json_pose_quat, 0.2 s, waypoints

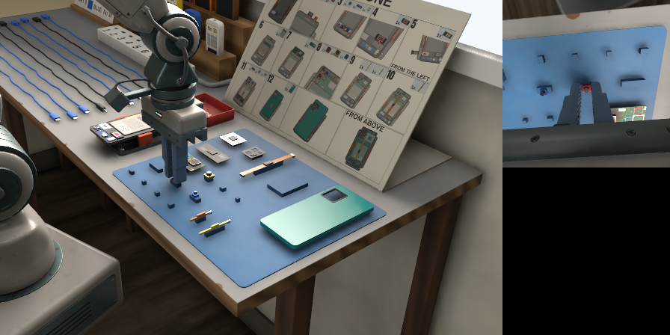R 291 -138 23, 0 0 -100, 31 95 0, 13. Camera -329 -668 509, 73 46 -50, 55 -84 3
{"arm": {"position": [0.291, -0.138, 0.023], "rotation": [0.002, 0.155, 0.988, -0.001], "gripper": 0.013}}

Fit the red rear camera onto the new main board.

{"arm": {"gripper": 0.009}}
